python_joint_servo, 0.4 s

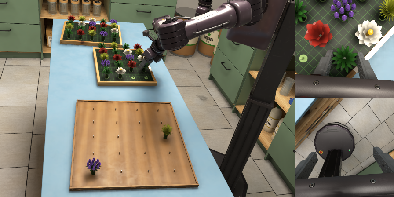R joints 148 26 -146 143 -39 16 -172, 307 -156 205, 0 0 -100, 0 -100 0, 110. L joints 66 50 -94 113 -53 -40 125, 464 140 54, 42 -9 -90, -24 -97 -1, 45. Torso joints 850. Base. Camera -7 1368 780, 27 -77 -57, -90 -42 14
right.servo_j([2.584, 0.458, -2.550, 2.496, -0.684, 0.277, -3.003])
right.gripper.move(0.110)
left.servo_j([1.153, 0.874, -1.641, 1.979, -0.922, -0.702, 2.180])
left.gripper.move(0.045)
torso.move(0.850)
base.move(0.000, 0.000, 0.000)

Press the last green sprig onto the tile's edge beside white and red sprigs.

right.servo_j([2.577, 0.455, -2.554, 2.478, -0.683, 0.286, -3.014])
left.servo_j([1.117, 0.857, -1.664, 1.921, -0.843, -0.701, 2.113])
left.gripper.move(0.032)
torso.move(0.849)
